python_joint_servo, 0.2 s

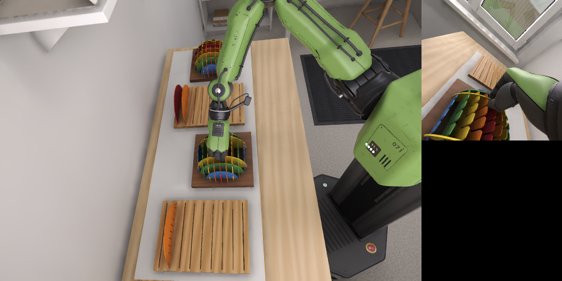R joints -30 129 119 15 86, 457 -241 113, 12 3 -99, 50 86 9, 0, tips 15 41 125, 16 54 126, 7 44 67, -10 42 59. Torso joints 627. Base. Camera 542 149 843, -9 -53 -84, -91 38 -15
arm.servo_j([-0.522, 2.256, 2.085, 0.262, 1.495])
arm.gripper.move(0.000)
arm.move_thumb(0.015, 0.041, 0.125)
arm.move_index(0.016, 0.054, 0.126)
arm.move_middle(0.007, 0.044, 0.067)
arm.move_ring(-0.010, 0.042, 0.059)
torso.move(0.627)
base.move(0.000, 0.000, 0.000)

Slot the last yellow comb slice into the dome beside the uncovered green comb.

arm.servo_j([-0.522, 2.253, 2.091, 0.250, 1.494])
arm.move_thumb(0.015, 0.039, 0.125)
arm.move_index(0.016, 0.056, 0.126)
arm.move_ring(-0.010, 0.041, 0.060)
